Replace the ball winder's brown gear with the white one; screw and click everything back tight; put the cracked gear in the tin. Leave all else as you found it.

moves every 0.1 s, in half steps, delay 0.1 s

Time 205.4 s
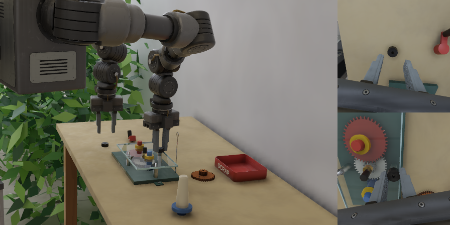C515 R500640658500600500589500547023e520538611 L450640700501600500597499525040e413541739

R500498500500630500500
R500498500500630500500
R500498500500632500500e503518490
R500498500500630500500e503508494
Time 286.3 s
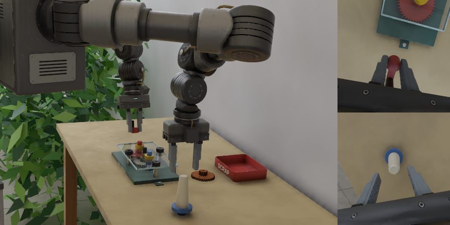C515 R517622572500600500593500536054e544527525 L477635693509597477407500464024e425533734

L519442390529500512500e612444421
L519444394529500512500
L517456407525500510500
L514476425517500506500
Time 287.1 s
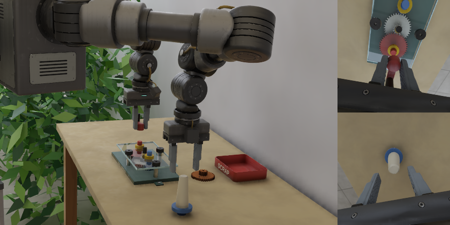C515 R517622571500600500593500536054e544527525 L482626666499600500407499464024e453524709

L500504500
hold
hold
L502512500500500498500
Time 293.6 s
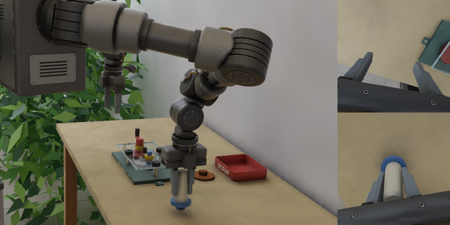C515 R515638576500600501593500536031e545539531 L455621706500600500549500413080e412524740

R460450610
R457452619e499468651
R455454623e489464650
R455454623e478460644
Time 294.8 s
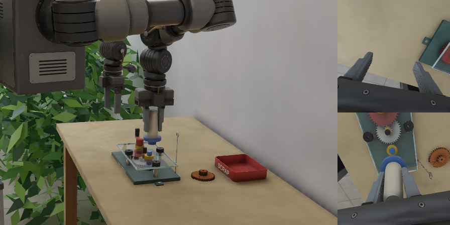C515 R493617637500600500593500536031e531521598 L454621707501600500549500413080e412524740

R502520500
hold
hold
hold
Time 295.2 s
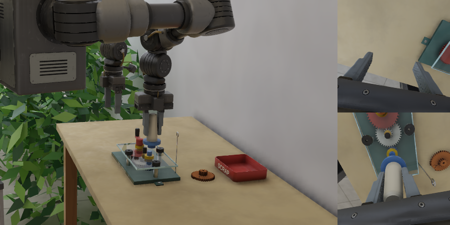C515 R493620637500600500593500536031e531523598 L455621706500600500549500413080e412524740

R495506509
R491512519
R491518523
R493516519
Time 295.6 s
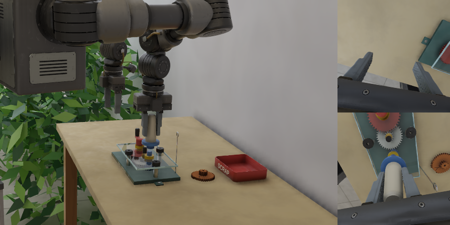C515 R492622640500600500593500536031e529525601 L455621706500600500549500413080e412524740

R494510511
R497504504500500498500
hold
hold
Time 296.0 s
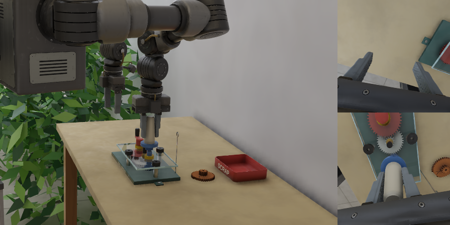C515 R491624642500600500593500536031e528526602 L455621706500600500549500413080e412524740

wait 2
R502504500
R502510498500500502500
R500512498
R500512498
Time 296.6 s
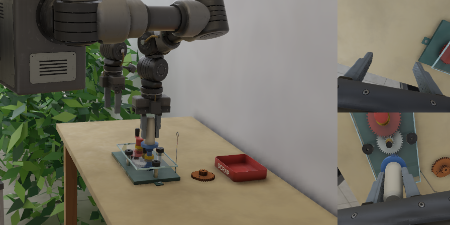C515 R491625642500600500593500536031e528528602 L455621706501600500549500413080e412524740

hold
hold
hold
R500512500
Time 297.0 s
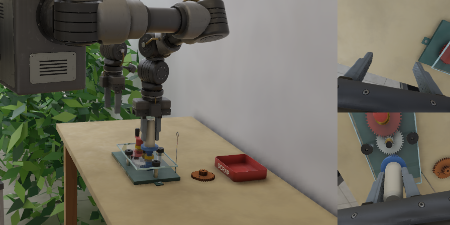C515 R491626642500600500593500536031e528528602 L455621706501600500549500413080e412524740

R500524500
R500530500
R500530500
R500530498
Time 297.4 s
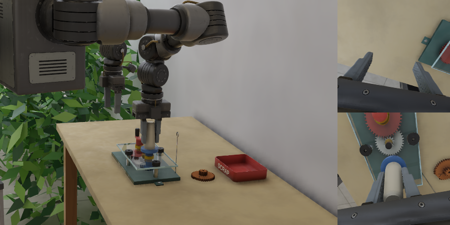C515 R491628642500600500593500536031e528530602 L454621706501600500549500413080e412524740

hold
hold
hold
R500532498
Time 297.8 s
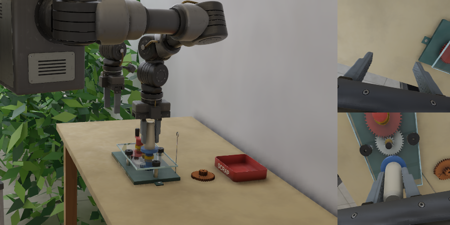C515 R491628642500600500593500536031e528530602 L454621706501600500549500413080e412524740

R500526498
R500516500
R500508500
R500498500
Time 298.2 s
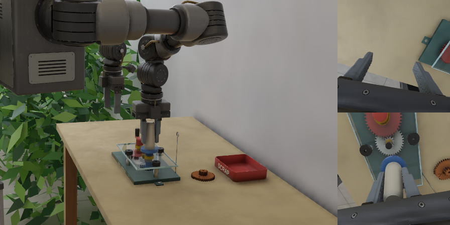C515 R491628642500600500593500536031e528530602 L454621706501600500549500413080e412524740

R500494498
hold
hold
R498496500500498500523
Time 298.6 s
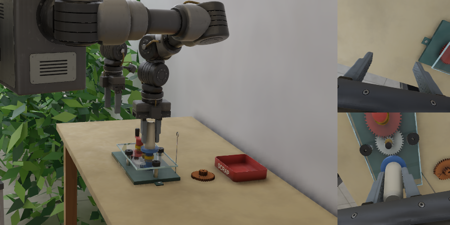C515 R492628642500600500593500536031e528530602 L455621706500600500549500413080e412524740

hold
R498496500498500500500
hold
R500496500
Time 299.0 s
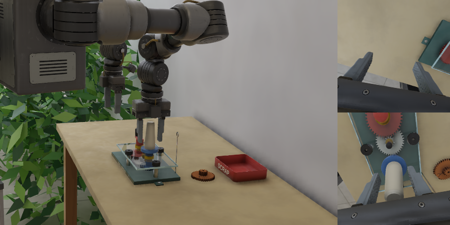C515 R491627642500600500593500536054e528529603 L455621706501600500549500413080e412524740

R502478500
R500456500
R500428498
R500412498
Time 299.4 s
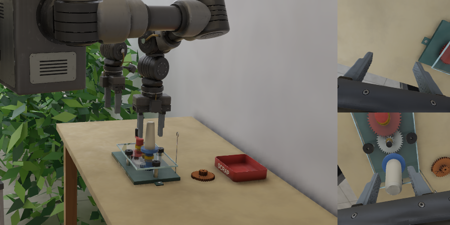C515 R491619642500600499593500536054e528523602 L455621706500600500549500413080e412524740

R502412500e504428486
R506426499502500500486e500428486
R529456492506500503500e517448462
R559484484510500503500e539484435
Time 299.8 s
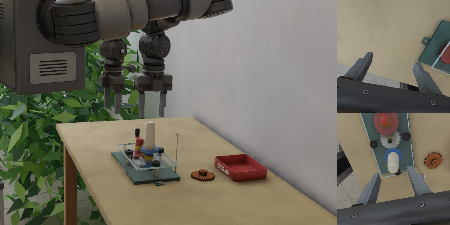C515 R493605641500600501593500536046e529510598 L454621707501600500549499413080e412524740

R591512472515500508500e561514397
R614528465521500509500
R624540463525500510500
R624544463525500510500
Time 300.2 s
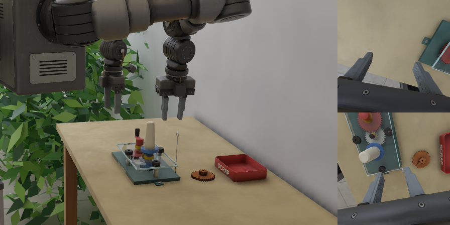C515 R514609635494599514593501536040e541515575 L455621706500600500549500413080e412524740

R620554468523500509500
R610564477521500507500
R578574493518500504500
R544584506
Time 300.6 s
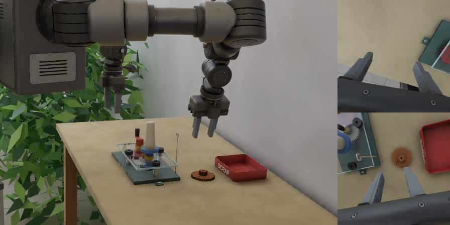C515 R535621631488595528593501536040e546527556 L455621706501600500549500413080e412524740

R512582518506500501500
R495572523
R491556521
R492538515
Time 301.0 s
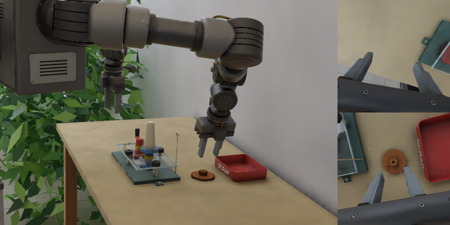C515 R536636634488595530593500536040e545538560 L455621707501600500549500413080e412524740

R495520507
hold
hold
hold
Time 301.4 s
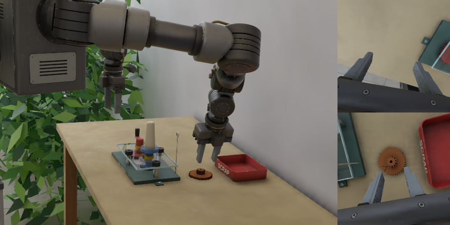C515 R536638635488595530593500536040e544540561 L455621706500600500549500413080e412524740

hold
R500500500
R499500504500502500500
R497500522504516501500
R490500543508534503500e496512516
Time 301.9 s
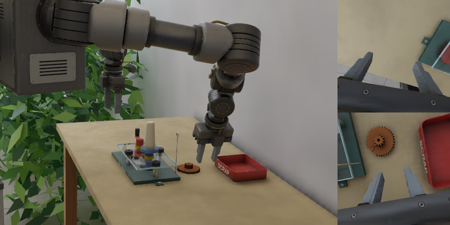C515 R536638636489594531594500535040e544540561 L455621706500600500549500413080e412524740

R464502556514556502500
R442502554518570501500
R435500533516562500500
R448498513512544500500
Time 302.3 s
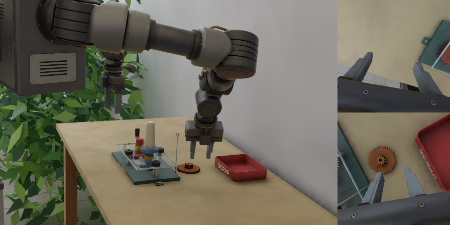C515 R530639645499592540600500503040e543545564 L455621706500600500549500413080e412524740

R452498509508522501500
R450498509
R452498511 L481500507
hold
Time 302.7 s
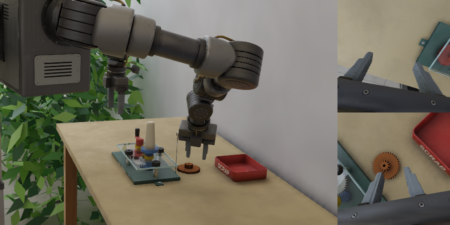C515 R529639645503589545599505485040e543548561 L457621706499600500549500413080e413524740

R454496512
R462496509498504488500
R479496505496500487500
R500496500496496487500 L488498502
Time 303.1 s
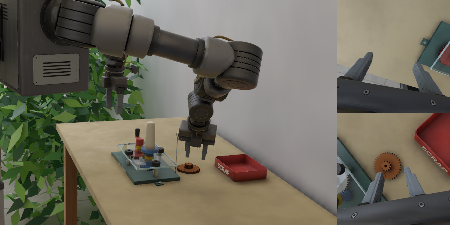C515 R528639646500588547599506488040e543549560 L456621706500600500549500413080e412524740

R525496495496490487500 L490498501
R535496495497474490500
R533500497499452492500 L505498497
R514504502501434496500 L508500497
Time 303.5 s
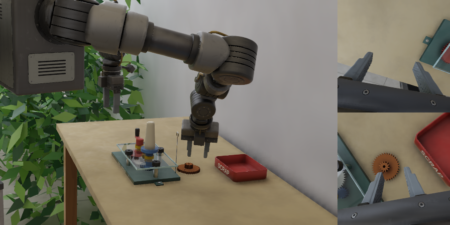C515 R531638646498589545600501503040e543546560 L453621707501600500550499413080e412524740

R493502509500422498500
R478498513500418500500
R474498513500420500500
R480498511500430500500 L496500501
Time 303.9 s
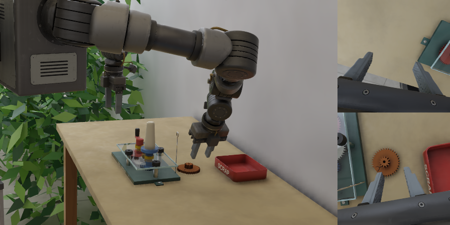C515 R530639647476589539585500552040e542543569 L455621706500600500549500413080e413524740

R487500506500448500500
R494500503500468500500
hold
hold
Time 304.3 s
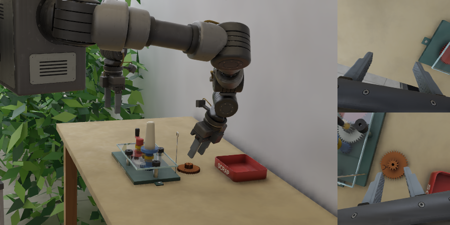C515 R528639648465589529564500577040e540541576 L455621706500600500549500413080e412524740

hold
hold
R493514505
R488528510
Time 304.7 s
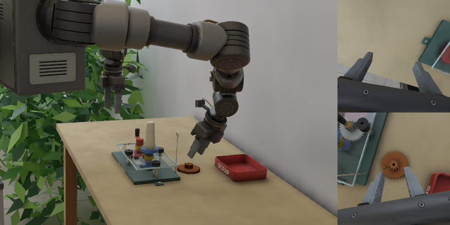C515 R527639648465589529564500577040e540541577 L455621706501600500549500413080e412524740

R482542514
R482544516
R482540514
R489530509
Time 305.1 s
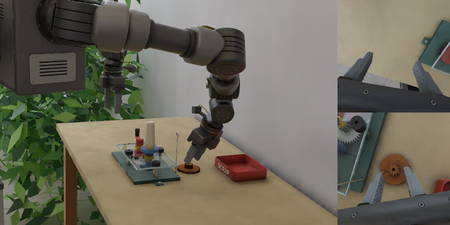C515 R525646651465589529564500577040e538546580 L455621706500600500549500413080e412524740

R495518503
R498506502
hold
R500498500500500498460
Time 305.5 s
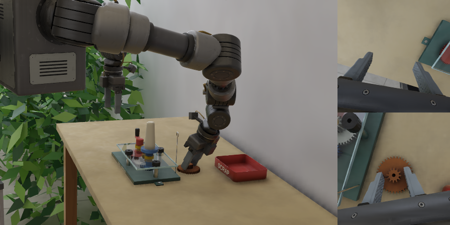C515 R523650652465589529564500577040e536549582 L455621706500600500549500413080e412524740

hold
R500500500500500500500
hold
hold
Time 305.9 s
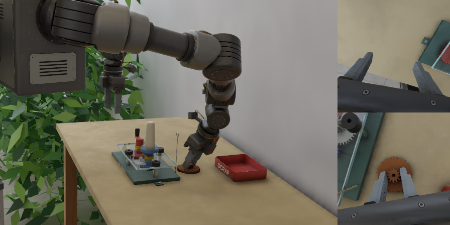C515 R523650652466589529564500577026e537549582 L455621706501600500549500413080e412524740

hold
R500482500
R504462501
R510440503500504500500
R520434501500512500500e517450482
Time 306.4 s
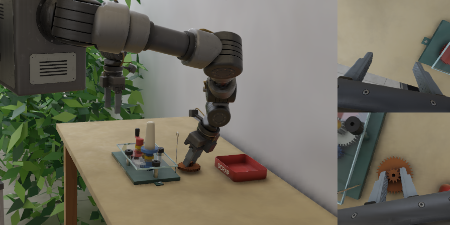C515 R524645652465589529564500577026e538545580 L455621706500600500549500413080e412524740

R550442501500534500500
R585462500500558500500
R611486499500580500500
R625496499500590500500
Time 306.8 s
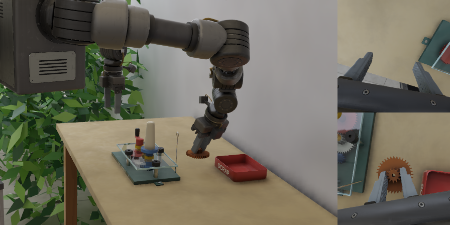C515 R532636652472589535579500561026e541540575 L455621707501600500549500413080e412524740

R622504495500590500500
R614502496500584498500
R587502496500564498500
R561500496500544498500
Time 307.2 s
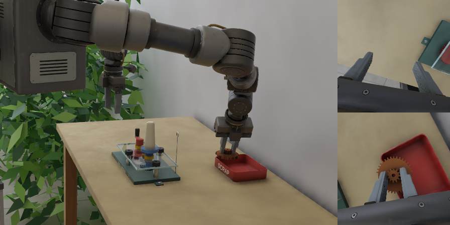C515 R559636652499589545600500500026e542544568 L455621706500600500549500413080e412524740

R531502498500524498500
R510502497
R502500500500502500500
hold
